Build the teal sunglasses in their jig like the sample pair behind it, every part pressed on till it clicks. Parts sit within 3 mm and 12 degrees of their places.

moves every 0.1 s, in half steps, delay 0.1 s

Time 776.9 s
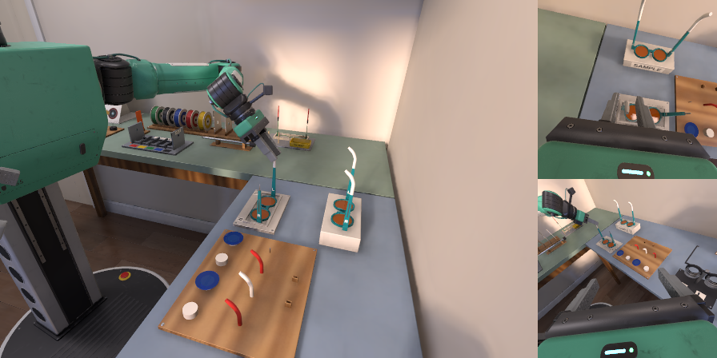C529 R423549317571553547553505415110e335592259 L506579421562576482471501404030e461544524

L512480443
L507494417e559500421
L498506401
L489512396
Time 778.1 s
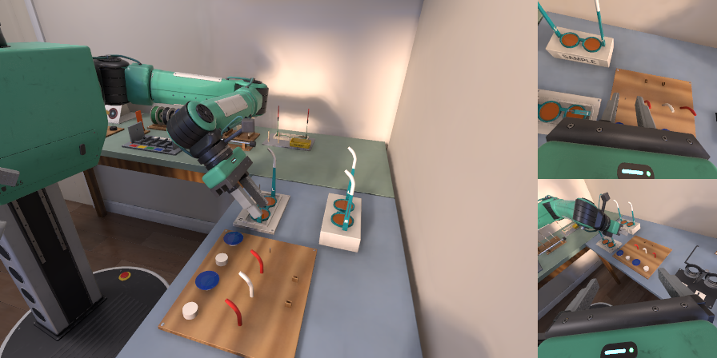C529 R423549317571553547553505415110e335592259 L496586364563576482471501404030e486550467

L453530413e494516400
L455530420
L462530431
L474528450
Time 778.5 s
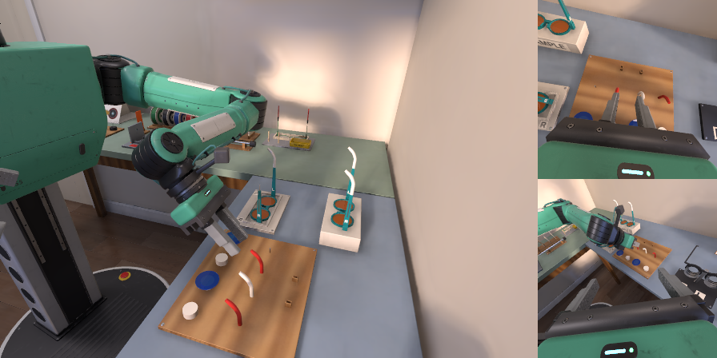C529 R423549317571553547553505415110e335592259 L486593345563576482471501404030e485554445

L486526467
L498520482
L503514492
L505510498
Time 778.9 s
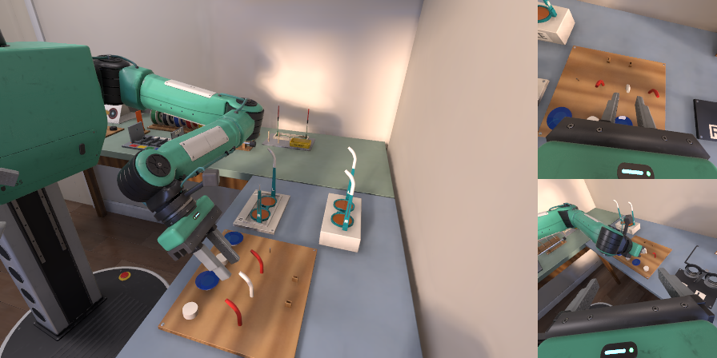C529 R423549317571553547553505415110e335592259 L484598338563576481471501404030e483557436

L504506501
L503502503
hold
L499498502
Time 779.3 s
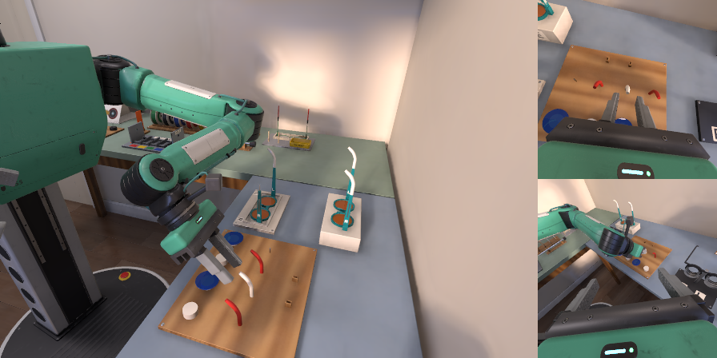C529 R423549317571553547553505415110e335592259 L485599337563576481470501404030e482558436

hold
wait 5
L506506500
L515516499
L524526498
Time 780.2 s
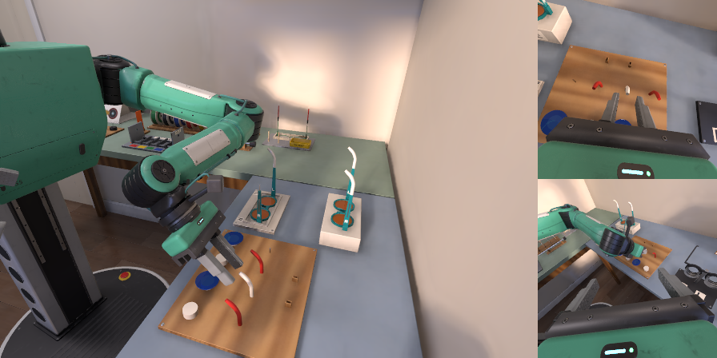C529 R423549317571553547553505415110e335592259 L486601337563576481470501404030e482559436

L529530496501500498500
L527526495
L520520497
L513514498
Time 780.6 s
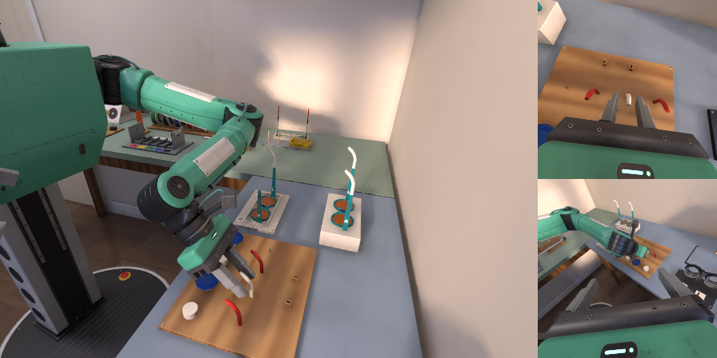C529 R423549317571553547553505415110e335592259 L492607335563575482470501404030e482561436

L508510501
L506506500
L504504501
hold
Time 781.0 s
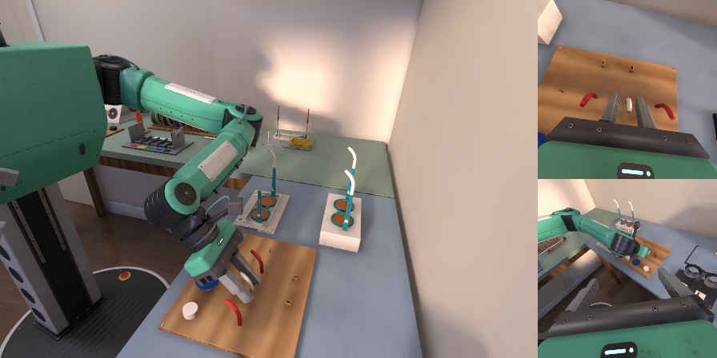C529 R423549317571553547553505415110e335592259 L494609335563575482470501404030e482562436

hold
L499498502500500500470
hold
hold
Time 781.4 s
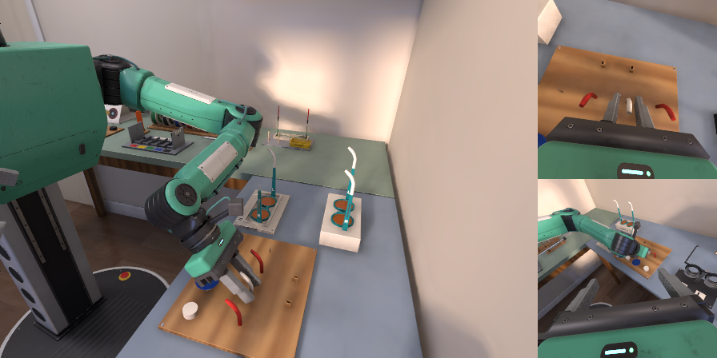C529 R423549317571553547553505415110e335592259 L494609335563575482470502404016e482562436

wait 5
L501498504
hold
hold
L501486504500500500500
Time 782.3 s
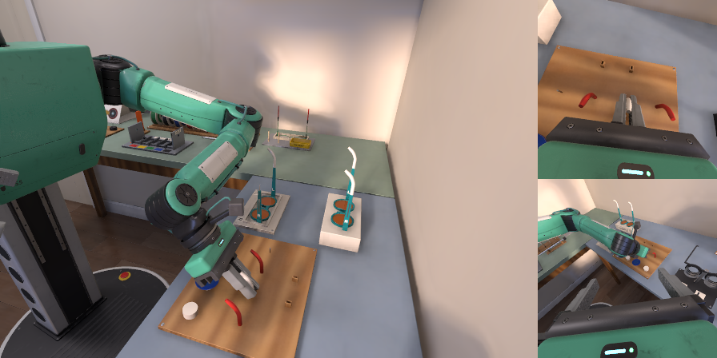C529 R423549317571553547553505415110e335592259 L494609335563575481470501405006e482562436

L501476504
L500468506
L499462508
L499450519e509472512
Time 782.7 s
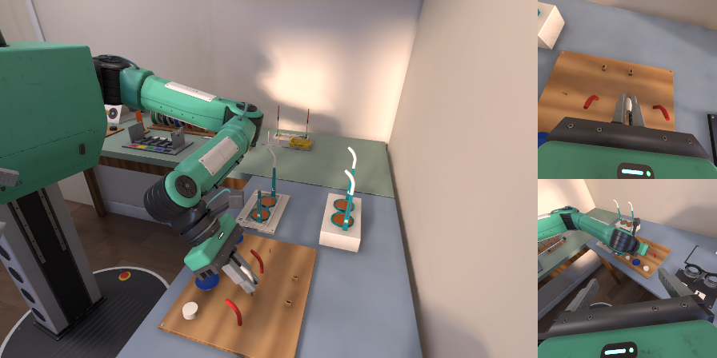C529 R423549317571553547553505415110e335592259 L494605335563576481470501405006e482561437

L500442534e513464528
L500440558
L501442577499500502500
L503444591
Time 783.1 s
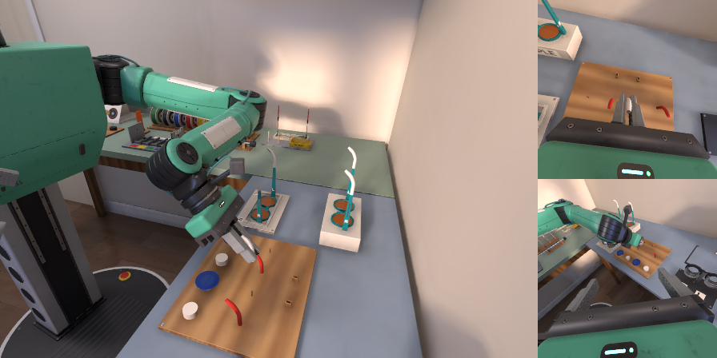C529 R423549317571553547553505415110e335592259 L494593345563575481470501405006e485554443

L502448592
L502452594
L503452595
L505454598
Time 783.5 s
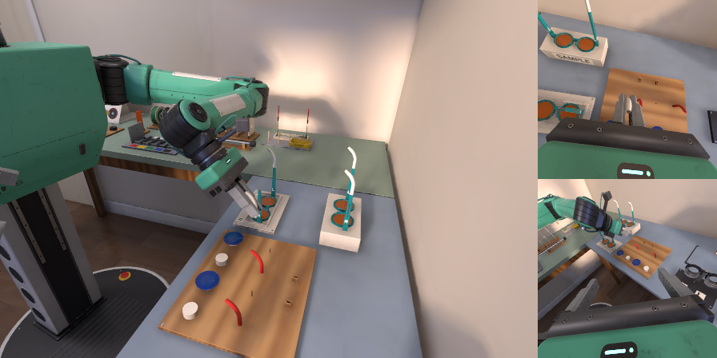C529 R423549317571553547553505415110e335592259 L495582364562576481470501405006e486549462

L503462597501498503500e488476596
L501470590
L501480577
L501498556
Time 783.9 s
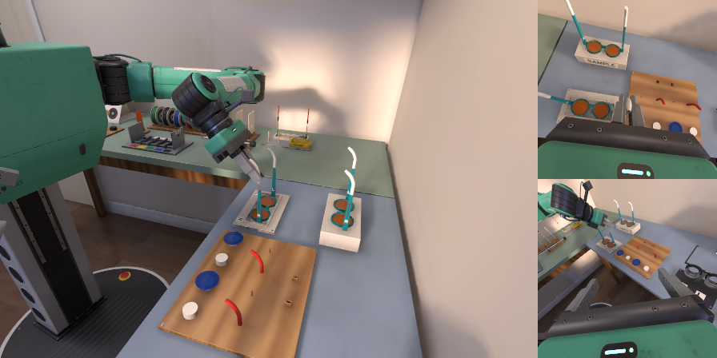C529 R423549317571553547553505415110e335592259 L496575384562576481470501405006e483544483

L502512535
L500518517
L500516506
L499512502
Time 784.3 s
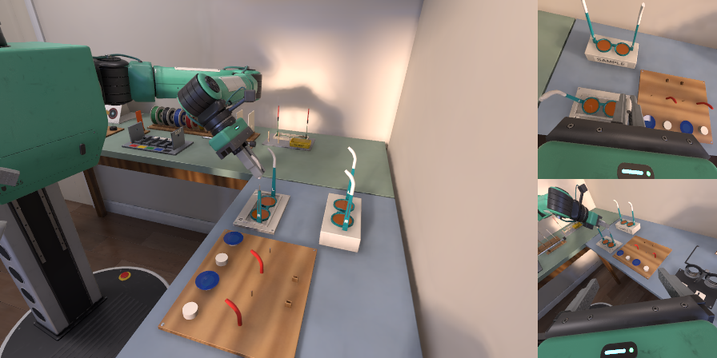C529 R423549317571553547553505415110e335592259 L496577390562577482470501404006e481545492

L497508501
L497504501
hold
hold
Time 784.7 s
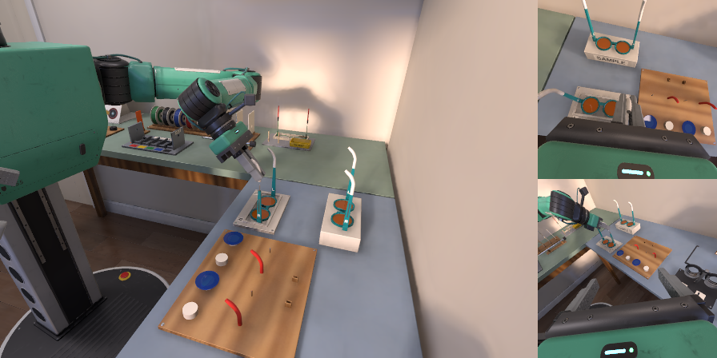C529 R423549317571553547553505415110e335592259 L496579390562577482471501404006e480546492

L499498502
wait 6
L498498499
hold
hold
hold
L497500501
L498502499
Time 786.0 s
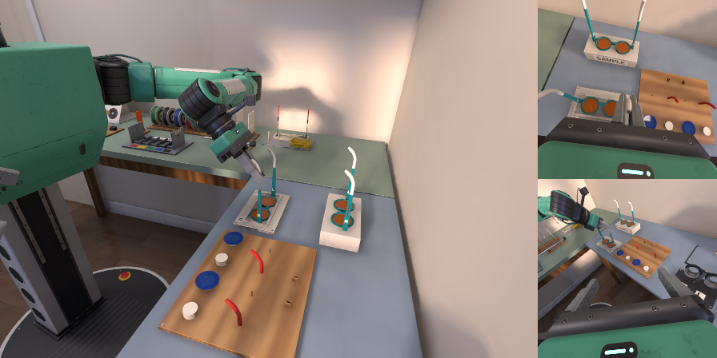C529 R423549317571553547553505415110e335592259 L496579390562577482471501404006e480546492

L499504497
L498506499
L497506501
L499506502
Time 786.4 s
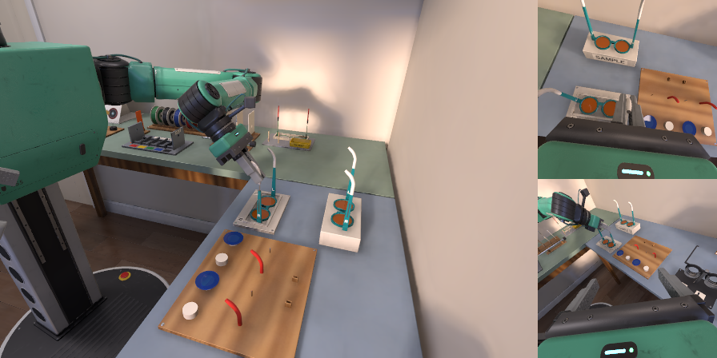C529 R423549317571553547553505415110e335592259 L496580390562577482471501404006e481547491

L499506502
L497506501
L497506501
hold
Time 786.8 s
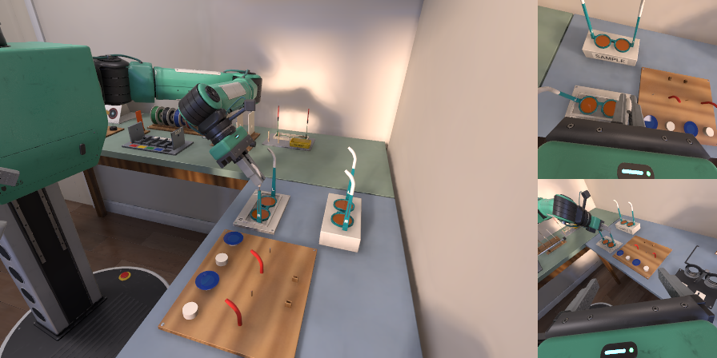C529 R423549317571553547553505415110e335592259 L496582390562576482471501404006e480548491

hold
hold
L499506502
L499510502
L499514502
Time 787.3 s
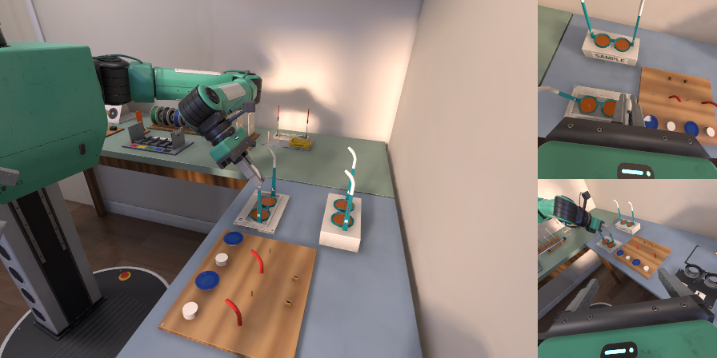C529 R423549317571553547553505415110e335592259 L496583390562576482471501404006e480548491

L499512502
L497514501
L499516502
L499518502
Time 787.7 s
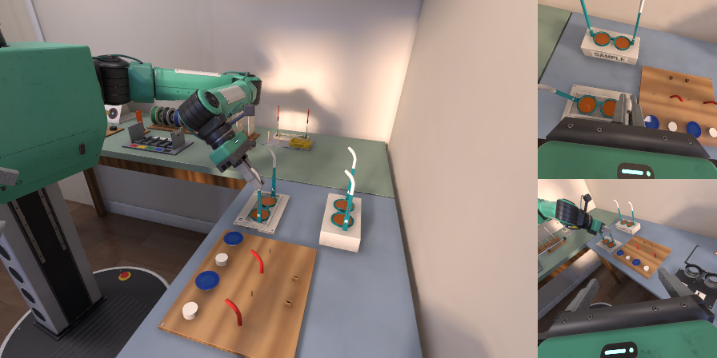C529 R423549317571553547553505415110e335592259 L496585390562576481470501404006e480549492

L499514502
L499516502
hold
hold
L499510504e500496500
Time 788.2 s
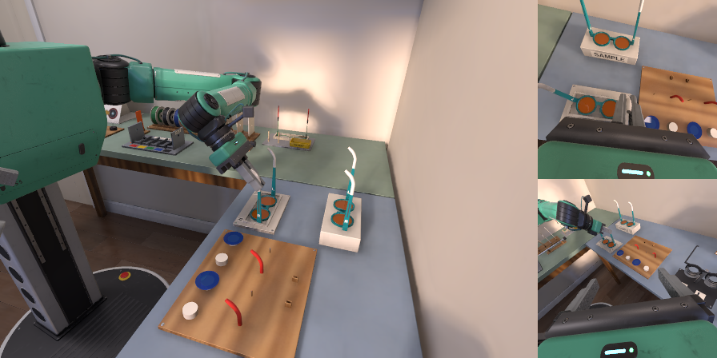C529 R423549317571553547553505415110e335592259 L496585389563575481471501404006e480550491

L499506504
L499502502
L499500502
hold
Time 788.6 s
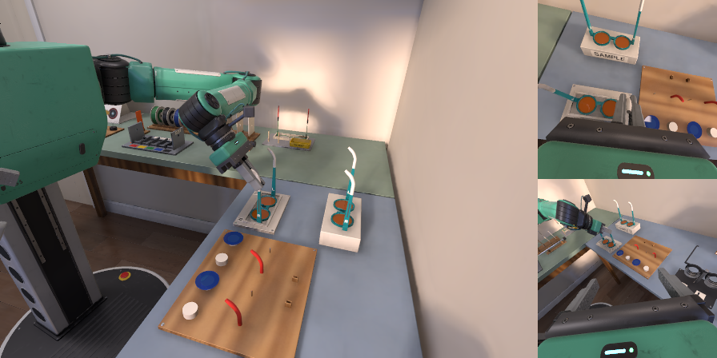C529 R423549317571553547553505415110e335592260 L496585390562576481471501404006e480549491

L499498502500500500524
hold
hold
hold
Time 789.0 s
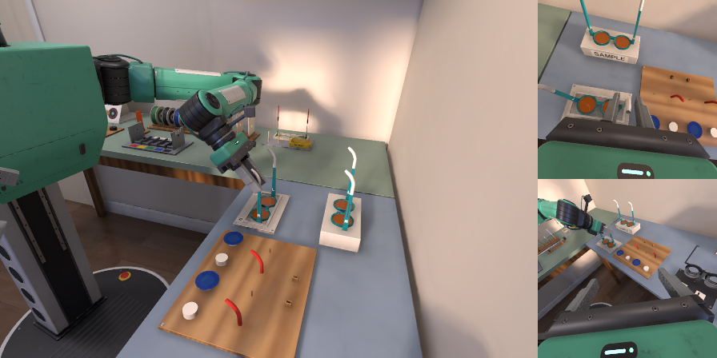C529 R423549317571553547553505415110e335592259 L496585390562576482470501404030e480549491

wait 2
L497486501
L497470503
L492450504
L486436510500500500540
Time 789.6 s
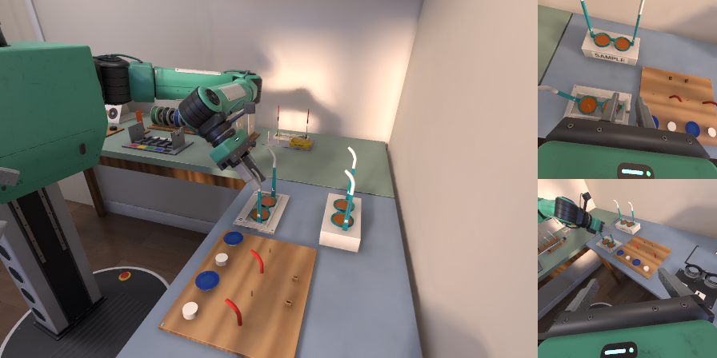C529 R423549317571553547553505415110e335592259 L496582390562576482471501404030e480548491

L470426525500500500540
L457426542500500500540e492460527
L458432555500500500534
L467442560
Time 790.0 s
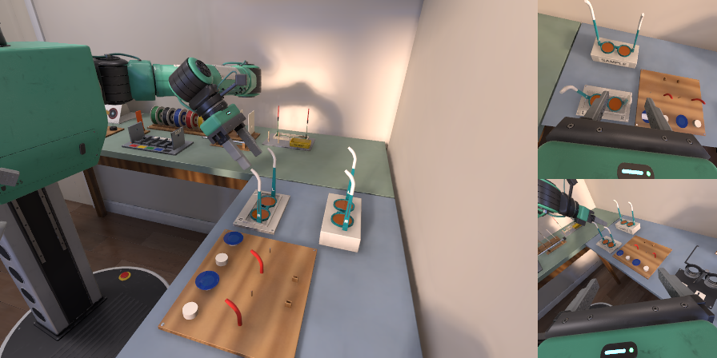C529 R423549317571553547553505415110e335592260 L490568395562576482470501404074e480541494

L476456553
L482468538
L487478523
L490484516
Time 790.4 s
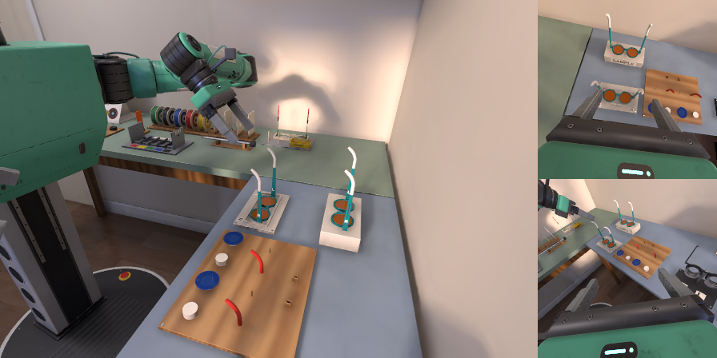C529 R423549317571553547553505415110e335592260 L485558405562576481470501405090e476536503

L492488510
L496490505
L497494503
hold
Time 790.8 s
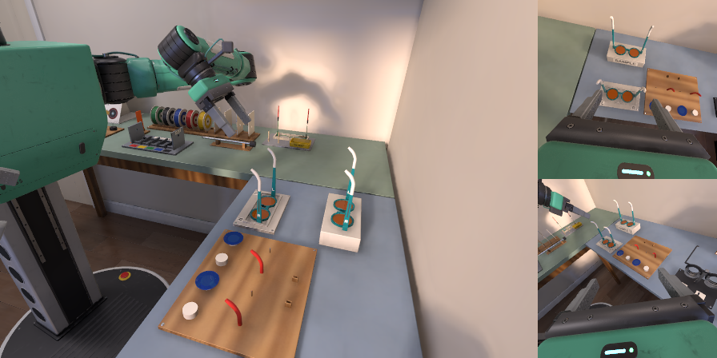C529 R423549317571553547553505415110e335592260 L483555408562576482470501404090e475534505

hold
hold
hold
hold
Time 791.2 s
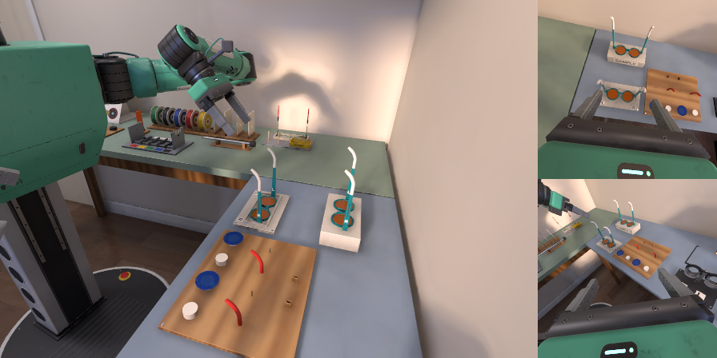C529 R423549317571553547553505415110e335592260 L483555408562576482471501404090e475534505

hold
hold
hold
hold
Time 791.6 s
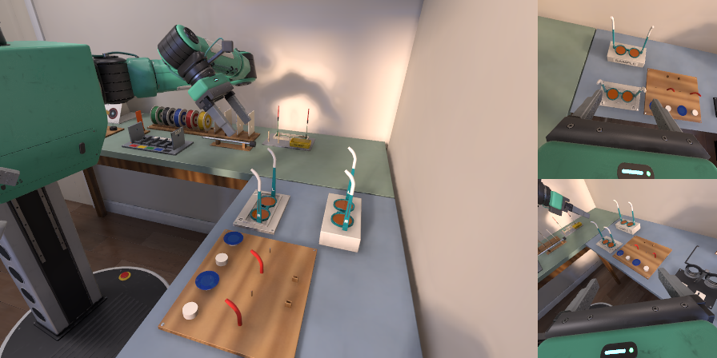C529 R423549317571553547553505415110e335592260 L483555408562576482471501404090e475534505

done
